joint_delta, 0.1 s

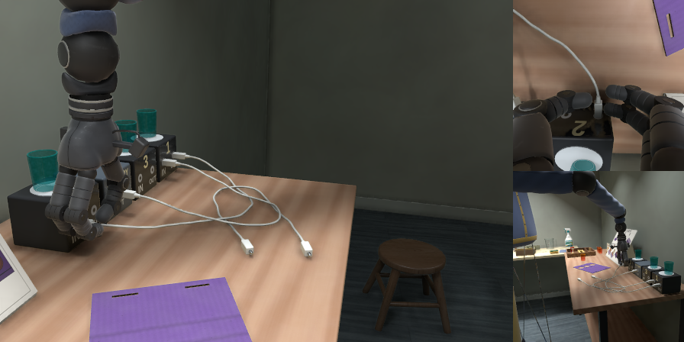R joints 88 -19 -110 68 -70 1 58, 676 397 40, 6 2 -100, -50 86 -1, 17, tips 0 -21 158, 15 19 160, -15 19 160. Torso joints 760. Camera 11 694 365, 68 -66 -31, -69 -72 2

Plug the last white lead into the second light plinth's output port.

R502501502502499500501499t500501500i500500500m500499500
